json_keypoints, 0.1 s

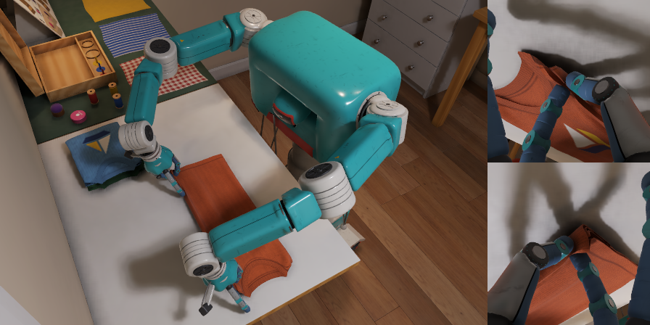R 503 -81 25, -32 4 -95, -94 14 32, 1, tips 0 -4 124, 75 0 122, 0 10 125, -76 0 122. L 558 293 25, -33 5 -94, 93 -15 -33, 0, tips 0 6 124, 75 0 122, 0 -8 125, -76 0 121. Base. Camera 803 655 982, -40 -51 -76, -80 61 0
{"right": {"points": [541.5, -85.9, 139.0, 512.8, -83.0, 22.0, 493.3, -80.0, 28.7], "thumb": [0.0, -3.9, 124.3], "index": [75.3, 0.0, 122.1], "middle": [0.0, 10.4, 124.9], "ring": [-75.9, 0.0, 121.6]}, "left": {"points": [597.7, 287.2, 138.1, 567.9, 291.6, 21.5, 548.9, 294.7, 28.2], "thumb": [0.0, 6.1, 124.4], "index": [75.2, 0.0, 121.6], "middle": [0.0, -7.7, 124.7], "ring": [-75.8, 0.0, 121.5]}, "base": [0.0, 0.0, 0.000]}

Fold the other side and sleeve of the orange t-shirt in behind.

{"right": {"points": [542.7, -85.9, 139.1, 515.7, -83.4, 21.8, 496.9, -80.4, 27.9], "thumb": [0.0, -1.9, 121.3], "index": [80.3, 0.0, 119.1], "middle": [0.0, 1.4, 118.9], "ring": [-80.9, 0.0, 119.6]}, "left": {"points": [598.9, 287.2, 138.2, 571.0, 291.2, 21.1, 552.3, 294.2, 27.4], "thumb": [0.0, 3.1, 120.4], "index": [81.2, 0.0, 119.5], "middle": [0.0, -0.7, 118.7], "ring": [-80.8, 0.0, 119.5]}, "base": [-0.1, 0.0, 0.000]}
